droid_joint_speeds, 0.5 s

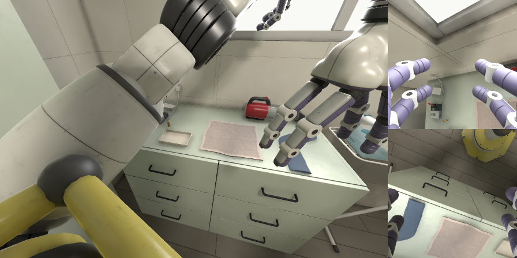R joints 123 20 -86 97 -57 101 127, 535 -50 1122, 0 0 -100, -70 72 0, 202, tips 29 -117 235, 29 116 235, -29 116 235, -29 -116 235. L joints 120 -10 -44 17 9 -106 98, 957 285 1413, 49 58 -65, 25 -81 -53, 85, tips 29 55 235, 29 -55 235, -29 -55 235, -29 55 235. Torso joints 466. Camera 147 50 1348, 68 46 -57, 57 -82 0

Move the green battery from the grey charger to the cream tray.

[0.00, 0.00, 0.00, 0.01, 0.00, 0.00, 0.00, 0.00, 0.000, 0.000, 0.000, 0.000, 0.000, 0.000, 0.000, 0.000, 0.000, 0.000, 0.000, 0.000, 0.07, 0.01, 0.62, -0.05, -0.52, 0.01, -0.09, 0.58, 0.000, 0.000, 0.000, 0.000, 0.000, 0.000, 0.000, 0.000, 0.000, 0.000, 0.000, 0.000, 0.003]
